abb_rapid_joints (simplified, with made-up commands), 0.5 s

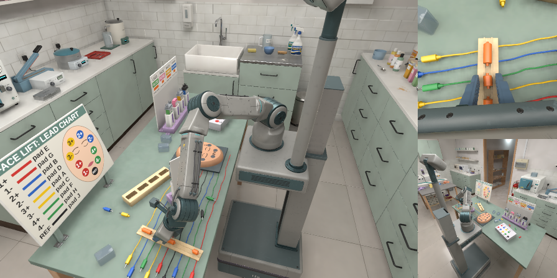R joints -46 64 39 81 -82 65 -57, 387 554 26, 53 -5 -84, -8 -100 0, 27. Torso joints 564. Base. Camera 61 1022 831, 22 -78 -58, -96 -27 -1
MoveAbsJ [-46.5,64.2,39.0,81.0,-81.5,64.8,-57.4], v10, fine, tool0;
g_MoveTo 27.0;
Set_torso [564.0];
Set_base [0.0,0.0,0.0];

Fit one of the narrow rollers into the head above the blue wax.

MoveAbsJ [-46.4,64.2,39.0,81.1,-81.5,64.8,-57.5], v10, fine, tool0;
g_MoveTo 19.4;
Set_base [-0.1,0.0,0.0];
